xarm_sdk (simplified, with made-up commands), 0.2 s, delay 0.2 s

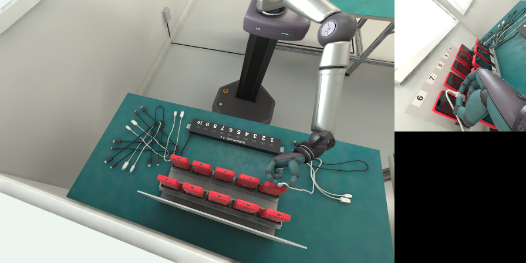R 812 188 161, 100 1 -1, 1 -100 -7, 2, tips 17 34 107, 18 56 109, 7 45 63, -10 43 56, -22 42 51. Base. Camera 985 17 754, -41 -21 -89, -35 93 -6
arm.set_servo_cartesian([812.3, 187.9, 161.1, -96.7, -85.7, -82.7])
arm.set_gripper_position(18)
arm.move_thumb(17.2, 33.9, 106.9)
arm.move_index(18.4, 56.5, 109.3)
arm.move_middle(6.6, 45.3, 62.8)
arm.move_ring(-9.8, 42.9, 56.2)
arm.move_little(-21.9, 42.0, 51.1)
base.move(0.0, 0.0, 0.0)

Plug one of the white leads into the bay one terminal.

arm.set_servo_cartesian([814.5, 186.3, 155.0, -96.6, -85.7, -82.8])
arm.set_gripper_position(0)
arm.move_thumb(20.1, 54.2, 94.5)
arm.move_index(22.9, 36.7, 95.1)
arm.move_middle(6.6, 44.6, 62.5)
arm.move_ring(-9.9, 43.1, 56.1)
arm.move_little(-21.6, 42.0, 51.2)
